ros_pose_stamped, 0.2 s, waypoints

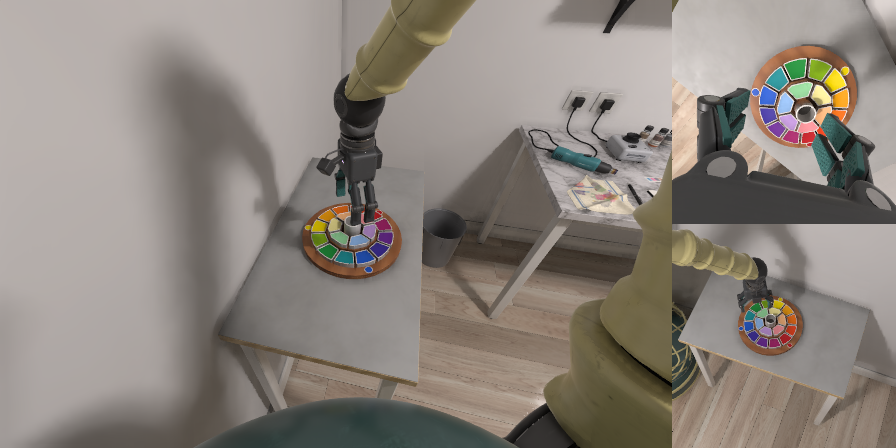R 595 -216 178, -1 0 -100, 100 -1 -1, 90. Base. Camera 128 -25 609, 68 -22 -70, -30 -95 0
pose: {position: {x: 0.5945, y: -0.2161, z: 0.1777}, orientation: {x: -0.710, y: -0.704, z: 0.003, w: 0.001}}
gripper: {position: 0.0903}
base: {forward: 0.0000, left: 0.0000, turn_left: 0.000}

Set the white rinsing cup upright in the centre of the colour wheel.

finished: true
